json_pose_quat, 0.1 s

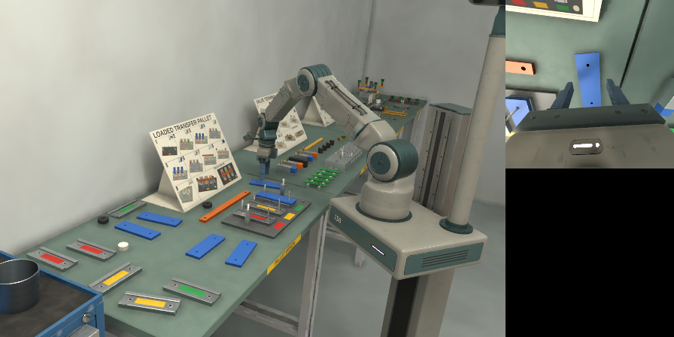R 172 -610 46, 0 0 -100, -63 -78 0, 63. Base. Camera 944 1000 691, -38 -86 -33, -92 39 7
{"arm": {"position": [0.172, -0.610, 0.046], "rotation": [0.000, -0.943, 0.333, 0.001], "gripper": 0.063}, "base": [0.000, 0.000, 0.000]}

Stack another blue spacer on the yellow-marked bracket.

{"arm": {"position": [0.173, -0.609, 0.028]}}
